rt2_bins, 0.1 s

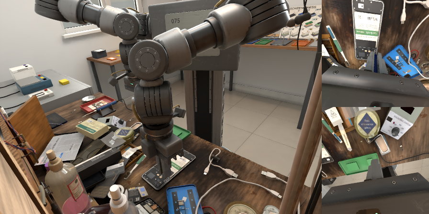R 367 -140 92, 0 0 -100, -42 -91 0, 0. L 589 31 45, 0 0 -100, 52 85 0, 8. Base. Camera 915 199 425, -80 -38 -47, -37 92 -11

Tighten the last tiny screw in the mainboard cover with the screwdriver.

0 128 128 128 128 128 128 255 128 128 127 128 128 132 255 128 128 128
